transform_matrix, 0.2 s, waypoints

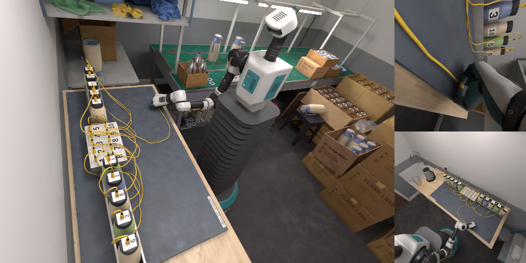R 408 -389 14, -15 -63 -76, 96 -26 2, 9, tips 17 30 105, 18 65 107, 7 44 74, -10 40 66, -21 39 59. Base. Camera 962 549 870, -54 -49 -68, -79 57 21
matrix: 0.215 0.964 -0.153 0.408 0.731 -0.263 -0.630 -0.389 -0.648 0.024 -0.761 0.014; gripper: 0.009; thumb: 0.017 0.030 0.105; index: 0.018 0.065 0.107; middle: 0.007 0.044 0.074; ring: -0.010 0.040 0.066; little: -0.021 0.039 0.059
base: 0.000 0.000 0.000

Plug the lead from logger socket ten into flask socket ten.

matrix: 0.202 0.965 -0.168 0.405 0.737 -0.263 -0.623 -0.388 -0.646 0.002 -0.764 0.003; gripper: 0.005; thumb: 0.018 0.034 0.104; index: 0.018 0.060 0.106; middle: 0.007 0.044 0.072; ring: -0.010 0.041 0.065; little: -0.021 0.039 0.058
